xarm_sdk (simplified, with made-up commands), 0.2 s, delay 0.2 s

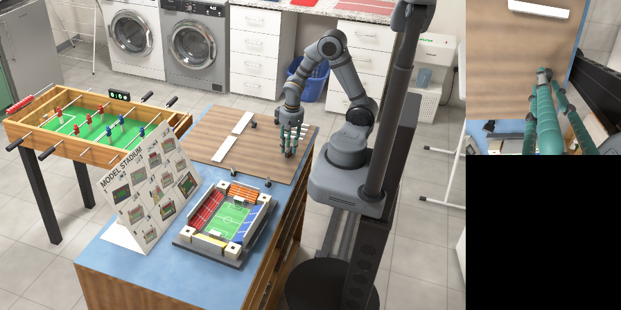R 318 -165 46, 0 0 -100, -65 -76 1, 39. Base. Camera -68 1370 1173, 31 -74 -60, -92 -39 1
arm.set_servo_cartesian([318.1, -164.6, 45.9, 179.7, 0.1, -40.4])
arm.set_gripper_position(257)
base.move(0.0, 0.0, 0.0)

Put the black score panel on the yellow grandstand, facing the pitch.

arm.set_servo_cartesian([318.0, -164.3, 34.7, 179.8, 0.0, -40.4])
arm.set_gripper_position(253)
base.move(0.0, -0.2, 0.0)
